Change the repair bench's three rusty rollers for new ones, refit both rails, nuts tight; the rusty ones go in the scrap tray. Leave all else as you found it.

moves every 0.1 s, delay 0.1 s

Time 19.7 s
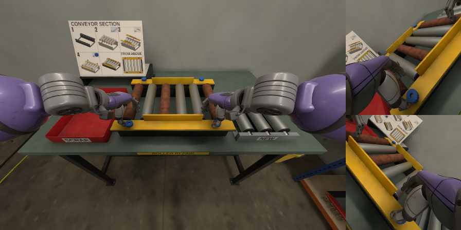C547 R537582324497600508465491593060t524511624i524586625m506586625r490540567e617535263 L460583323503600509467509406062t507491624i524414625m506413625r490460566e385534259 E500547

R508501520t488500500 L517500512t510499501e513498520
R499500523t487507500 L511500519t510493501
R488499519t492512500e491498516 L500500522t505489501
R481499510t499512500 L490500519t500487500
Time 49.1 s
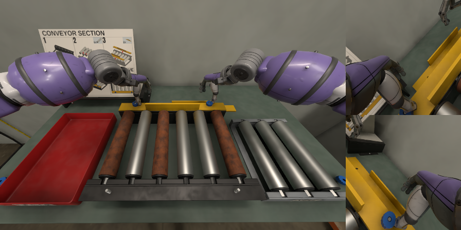C547 R539583360497600508465491593068t509503624i523586625m506586626r490540566e602536280 L466583357503600508466508406068t520496624i524414625m506413625r490460566e400536280 E500547

R485500487500500500500t509503501 L479500499t492498500
R494500481t507498500 L483500488t494502500
R504500480t504495500 L491500482t497505500
R513500485t500494500 L500500481t500507500
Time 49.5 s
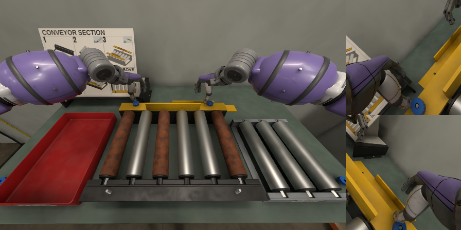C547 R534583356497600508465491593057t518514625i523586625m506586626r490540566e602536281 L460583358503600508467509406057t512485624i524414625m506413625r490460566e398535277 E500547

R518500493t498493500 L509500484t502507500
R518500504t495494500 L516500491t505507500
R515500513t491495500e501497499 L520500500t508504501
R507500519t489500500e494495507 L517499511t510500501
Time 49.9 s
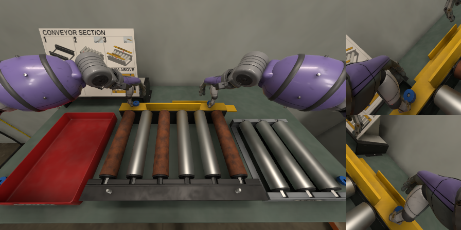C547 R539582353497600508465491593066t524505624i523586625m506586626r490540566e607536276 L462583352502600508466509406067t507495623i524414625m506413625r490460566e396536275 E500547

R498500521t489507500 L511500519500499499500t509495501
R488500517t494511500 L500500521t504492501
R481499510t500512500 L491499518t500490501
R481499498t504509500 L483499509t496492500e496497496
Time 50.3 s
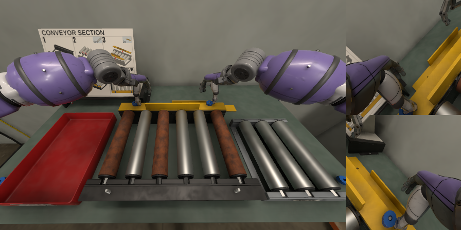C547 R539583360497600508465492593068t508503624i523586625m506586626r490540566e602535280 L466583357503600508467508406069t521498624i524414625m506413625r490460566e400536280 E500547

R485499488t507505501 L480499501t492494500e490496491
R493499481t508500501 L482500490t489499500e486497487
R502501479t508494501 L488501482t490505500
R512501484t506488501 L498502479t492512500
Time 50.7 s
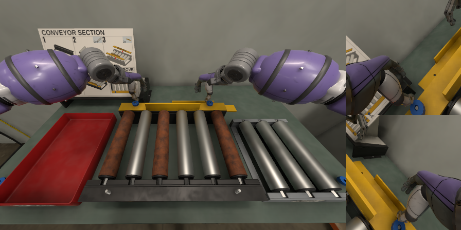C547 R534582356497600508465491593051t512520623i523586625m506586626r490540566e602535280 L460582358503600508467509406052t519480624i524414625m506413625r490460566e397535277 E500547

R518501491t501484501 L509502481t498516500
R520501503t496484500 L517500490t503514500
R517501513t492488500 L520500501t507509500
R508501520t490495500 L517500512t507503500
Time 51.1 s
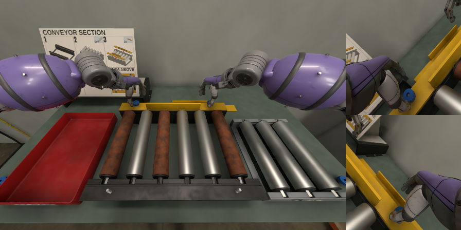C547 R539582353497600508465492593066t524505624i523586625m506586626r490540566e606535277 L462582352503600508467509406067t508496624i524414625m506413625r490460566e396535275 E500547

R497500521t491502500 L510500519500500500500t506498500
R487500517t494507500 L500500521t503494500
R481499509t499510500 L490500519t499493500
R480499498t504510501 L483499510t495493500
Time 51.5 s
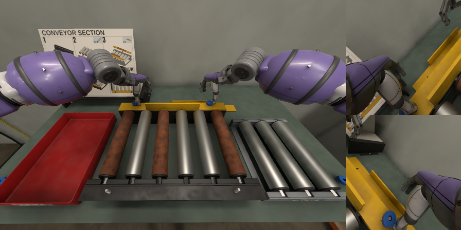C547 R539582360497600508465492593073t508498623i523586625m506586626r490540566e602535280 L466583357503600508467508406071t521500624i524414625m506413625r490460566e400536280 E500547

R483499488t509508501e499497501 L479499500t491495500
R491500480t513503502 L481500489t489499500
R500500478t515495502 L487502481t490506500
R512502482t512488501 L498502478t493511501
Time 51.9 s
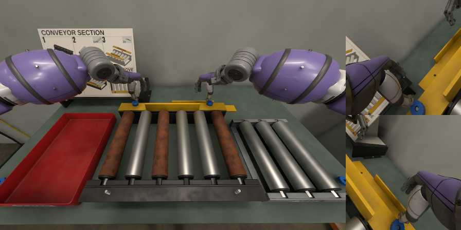C547 R534582357497600508464491593052t509519623i523586625m506586626r490540566e602535280 L460582358503600508467509406054t517483623i524414625m506413625r490460566e398535277 E500547

R518502490t506482501 L509501482t499513501e495497495
R520502503t499483500 L517499492t503508500
R515500514t494489499 L519499502t505504500
R505500519t493496499 L515500511t506500500
